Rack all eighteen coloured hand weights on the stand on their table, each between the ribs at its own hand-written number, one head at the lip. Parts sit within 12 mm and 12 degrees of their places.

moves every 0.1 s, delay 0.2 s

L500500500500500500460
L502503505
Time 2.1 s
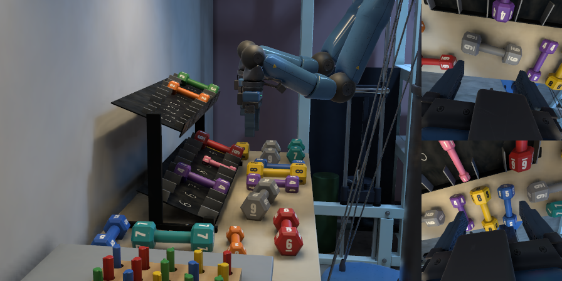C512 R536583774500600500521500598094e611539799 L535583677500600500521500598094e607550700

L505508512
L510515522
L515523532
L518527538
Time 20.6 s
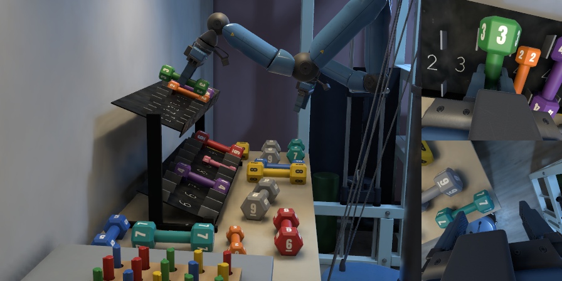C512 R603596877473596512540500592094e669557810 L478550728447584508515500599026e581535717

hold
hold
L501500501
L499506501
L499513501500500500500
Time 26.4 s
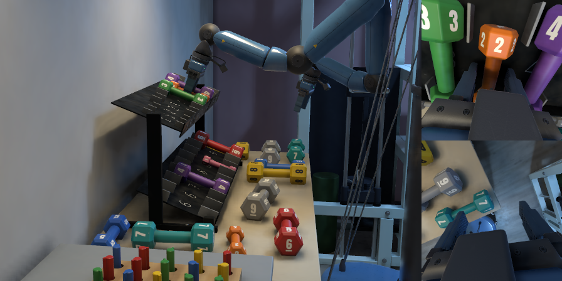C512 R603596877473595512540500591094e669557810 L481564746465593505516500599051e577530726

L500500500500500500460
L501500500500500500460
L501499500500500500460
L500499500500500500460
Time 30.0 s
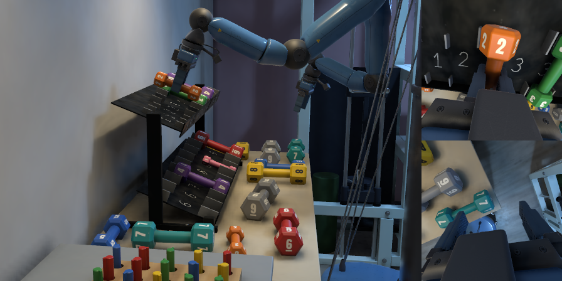C512 R603596877473596512540500592094e669557810 L475552694465594505516500599024e570523701

hold
L501501501
L499508501500499500500
L498514501
L498517501
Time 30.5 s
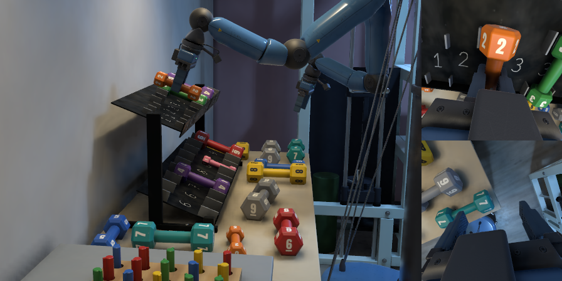C512 R603596877473596512540500592094e669557810 L475553694465594505515500599024e570524701

L499516501
L500512500
L500507500
L500503500
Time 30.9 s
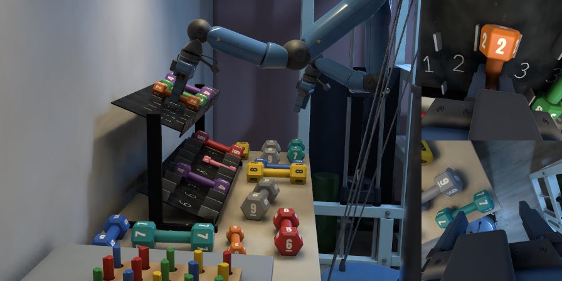C512 R603596877473596512540500592094e669557810 L473561694465594505515500599024e571524702

L500499501
hold
hold
hold
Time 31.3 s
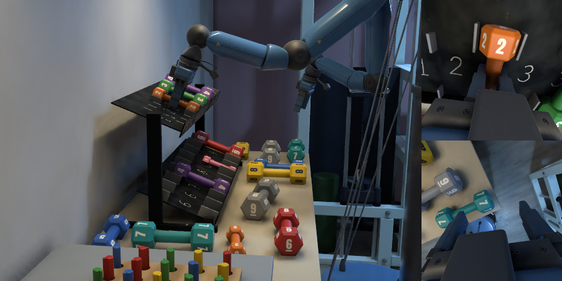C512 R603596877473596512540500592094e669557810 L473565694465594505515500599024e571524702

L501500500500500500517
hold
hold
hold
hold
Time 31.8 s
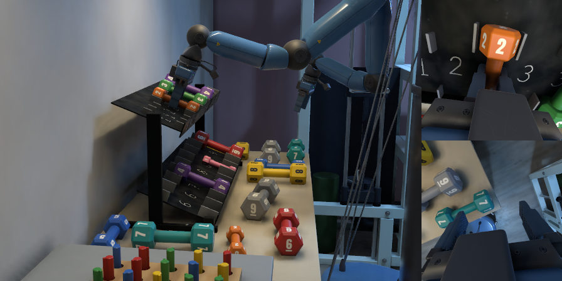C512 R603596877473595512540500591094e669557810 L473565694465594505515500599024e571524702

hold
hold
hold
hold
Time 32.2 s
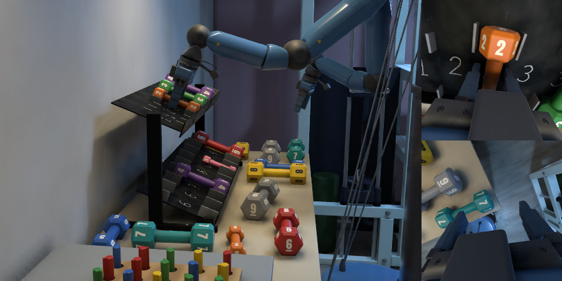C512 R603596877473595512540500591094e669557810 L473565695465594505515500599041e571524702

L500500500
L499501500
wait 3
R500490500501500501500 L503493500
R499478500502500503500 L506485499
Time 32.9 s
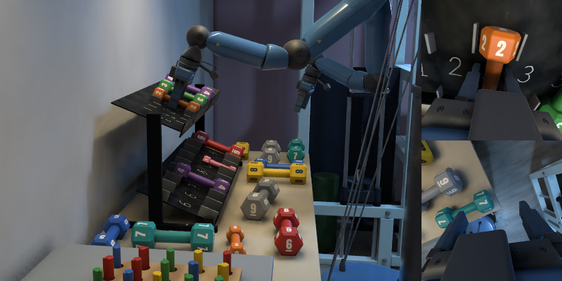C512 R603596877473595512540500592094e669557810 L472565694465594505515500599041e571524702

R499465500502500506500 L508478498
R499454501503500508500 L511475497500499500500
R498449501504500508500 L514479493500497500500
R498451501503500507500 L518486486500493499516
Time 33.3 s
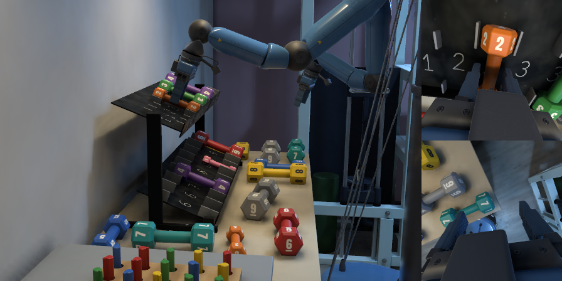C512 R603587877468594514540500591094e669557810 L475559694465594505515500599041e572525702

R499462501502500506500 L523494476500489497500
R499473501502500505500 L528499468500485497500
R499486500 L531504465500482497500
L532507465501482496500
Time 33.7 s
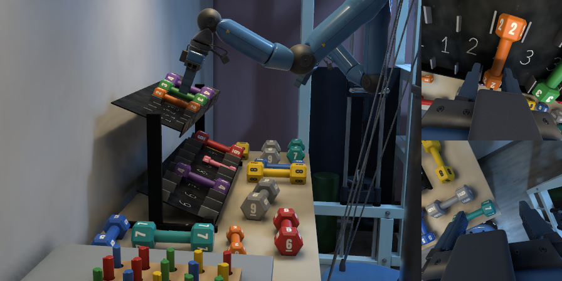C512 R602566878458589519540500591094e666557812 L483553688466594501504500600041e575528700

L531510465501482496500
L530511465500482497500
L530513465501482497500
L529514465501482496500
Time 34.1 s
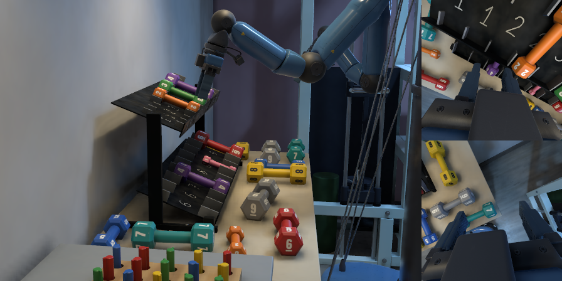C512 R602563878456588519540500591094e666557813 L496556672471596494477499597045e582534695

L529515465501482496500
L530516465501482497500
L529516465502482497500
L529517465502482497500
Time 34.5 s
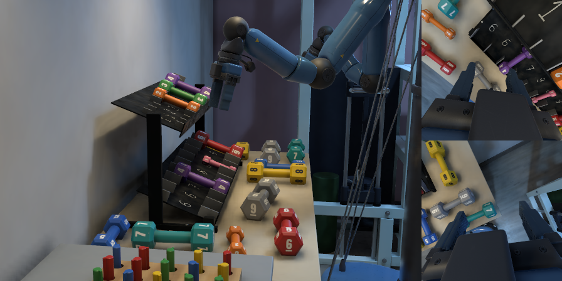C512 R602563878456588519540500591094e666557813 L510562657479597488451500587057e589539690

L529517466502482498500
L529517466502483498500
L529517466502483497500
L529517466502482498500
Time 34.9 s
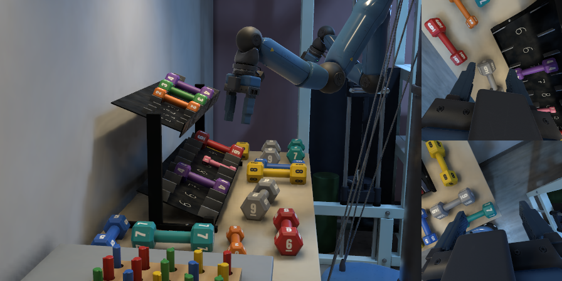C512 R602563878456588519540500591094e666557813 L523569641486598487429499570057e596541685

L529517467502482498500
L529517467503482498500
L528517467503482499500
L528516467503482499500
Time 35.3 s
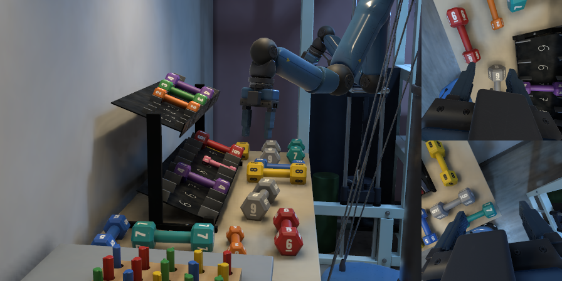C512 R602563878456588519540500591094e666557813 L536577626493599488412500548057e601542680

L527515468502483499500
L525514471502484499500
L519511477502488499500
L513507485501492500500
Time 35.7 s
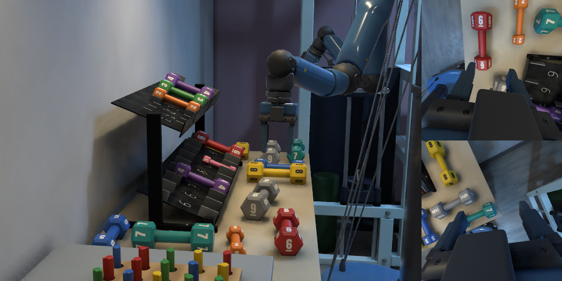C512 R602563878456588519540500591094e666557813 L548585611498600491403500522057e604541673

L506504493500496500500
hold
L500499500
hold
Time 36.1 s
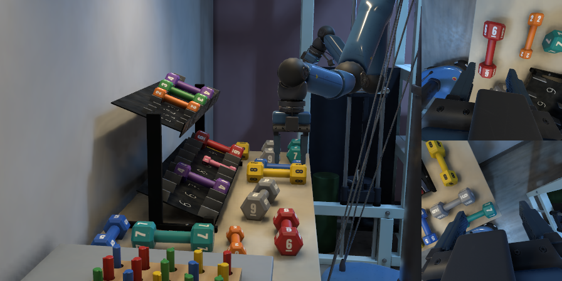C512 R602563878456588519540500591094e666557813 L554589604499600493400500509057e606539669

hold
hold
R499500500
hold
hold
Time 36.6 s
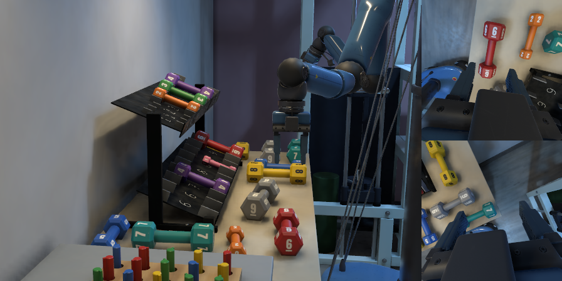C512 R602563878456588519540500591094e666557813 L554589604499600493400500509057e606539669

hold
R500501500 L500502500
R500506500e500507500 L500506500e500507500
R500514500e499515501 L500513500e500515500
R500520500e500520500 L500519500e500520500
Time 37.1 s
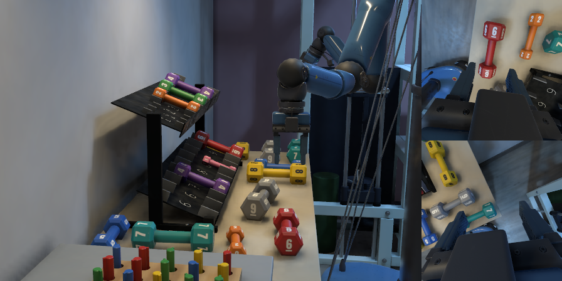C512 R601563878456588520540500591094e666557813 L554589604499600493400500509057e606539669

R500524500e501520498 L500524500e500521500
R500525500e502520497 L500526500e501521500
R500522500e501520499 L500522500e500520500
R500519500e500520500 L500519500e500520500
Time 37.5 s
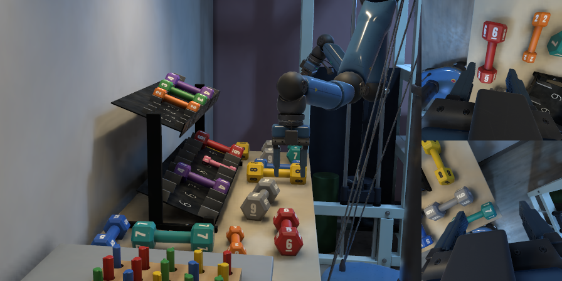C512 R601573878456588519540500591094e666565813 L554599604499600493400500509057e606547669

R500520500e500520500 L500520500e500520500
R500520500e500520500 L501520500e500520500
R500518500e500520501 L501518500e500520500
R500518500e499520501 L500518500e500520500
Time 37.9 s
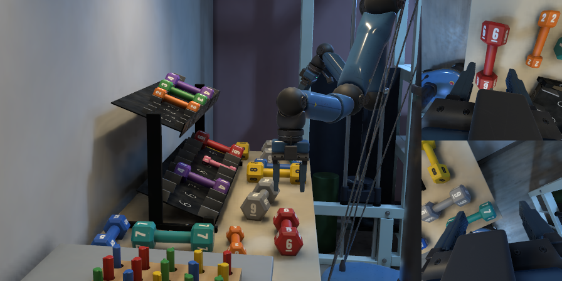C512 R601583878456588519540500591094e666574812 L554609604499600493400500509057e606556669

R500520500e500520500 L500520500e500520500
R501520500e500520500 L500519500e500520500
R501516500e498520502 L500515500e500520500
R500509500e497517504 L500509500e500516499
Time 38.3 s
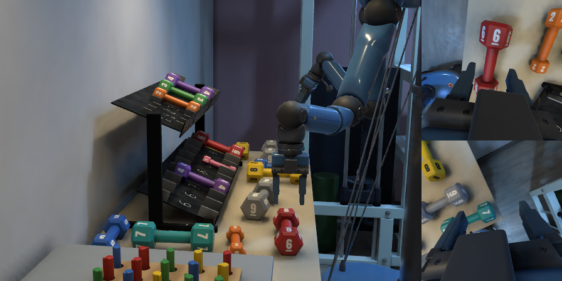C512 R601592878456588519540500591094e666583813 L554617604499600493400500509057e606565669

hold
hold
hold
hold
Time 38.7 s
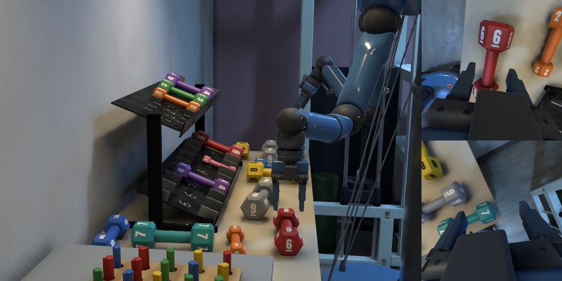C512 R601595878456588519540500591094e665590814 L554620604499600493400500509057e606571669

hold
L500508500
L500517499
L499526498
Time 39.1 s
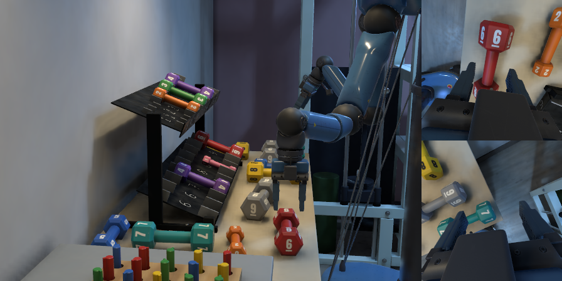C512 R601595878456588519540500591094e666589814 L554621604499600493400500509057e606571669

L499533496
L500533496
L500527496
L500520496
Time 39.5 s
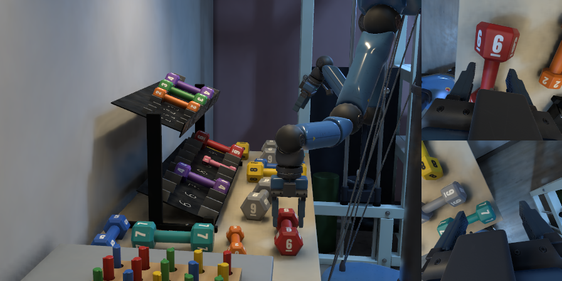C512 R601595878456588519540500591094e666589814 L554634603500600493400500509057e605571668

L500514496
L500508498
hold
hold
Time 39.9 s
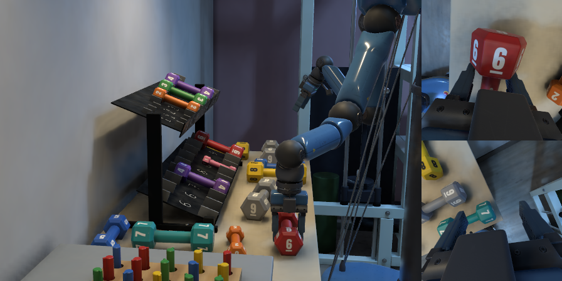C512 R601595878456588519540500591094e666589814 L554642601500600493400500509057e604569666

L500499500500500500460
L500499500500500500460
L500500500500500500460
hold
hold
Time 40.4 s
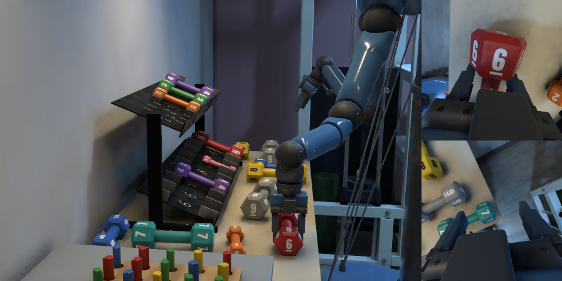C512 R601595878456588519540500591094e666589814 L554642601499600493400500509057e604568666

L499499500500500500460
hold
hold
L500499499
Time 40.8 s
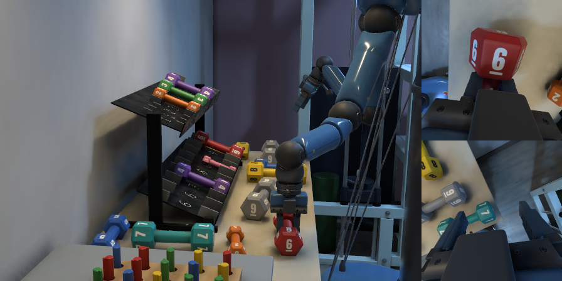C512 R601595878456588519540500591094e666589814 L554642601499600493400500509031e604568666

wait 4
L500494500499500500500
L500490500498500500500
L500486500495500501500
L500481501490500501500
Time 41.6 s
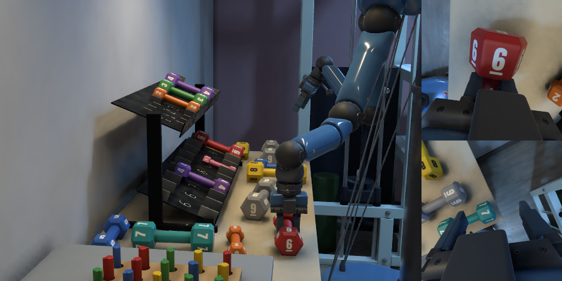C512 R601595877456588520540500591094e666589814 L554642601500600493400500509031e604569666

L500477503485500501500
L500475505483500502500
L501475507482500502500
L501475509481500502500
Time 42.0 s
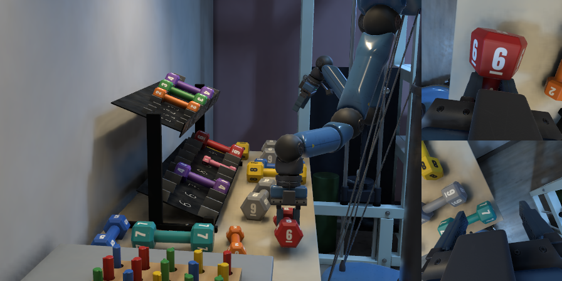C512 R601595877456588520540500591094e665589814 L554637602498597478400500509031e608574673

L501476511481500502500
L501478513481500502500
L501478515480500502500
L501478518480500502500
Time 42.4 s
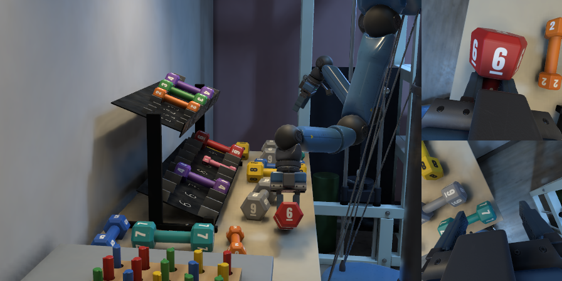C512 R601595877456588520540500591094e666589814 L554629605496588452400500509030e615582687

L502476522481500502500
L502474525483501502500
L502475523486501501500
L502473520489500501500
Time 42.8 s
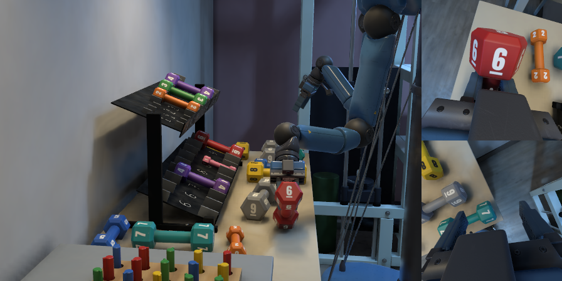C512 R601595877456588520540500591094e666589814 L555621613494570429400500508031e624587699

L501470513494500501500
L500466507498501501500
L500466504499502501500
L498467504499505501500
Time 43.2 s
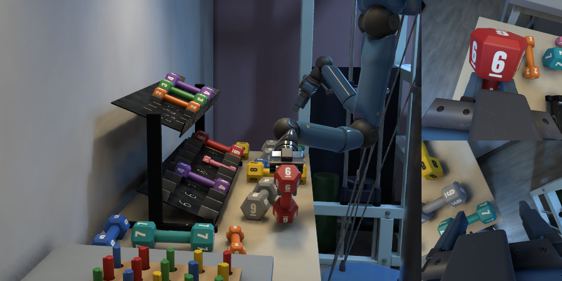C512 R601595877456588520541500591094e665589814 L555612620493559420400501509031e630589705

L495469506500510501500
L493471509500514501500
L490472511499516501500
L487473513499517501500
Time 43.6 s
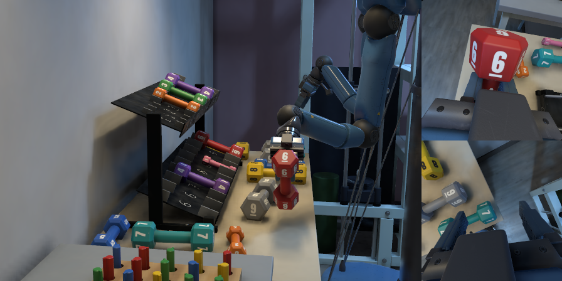C512 R601595877456588520540500591094e666589814 L553603621483559421402500521030e630589705

L484475516500518501500
L483477518500519501500
L482478518500518501500
L480479519500518501500
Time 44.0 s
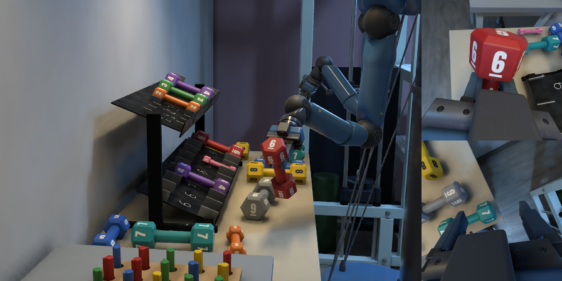C512 R601595877456588520540500591094e666589814 L546595627462559429412501547030e633589707

L478480521500518501500
L478483523501518501500
L477484523501519501500
L476485523500519501500
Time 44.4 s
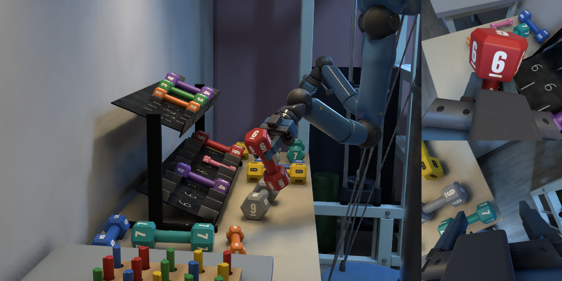C512 R601595877456588520540500591094e666589814 L536591634444559442429501570030e632589706

L476486524500518501500
L477488525501518501500
L478489525501519501500
L478490524500519501500
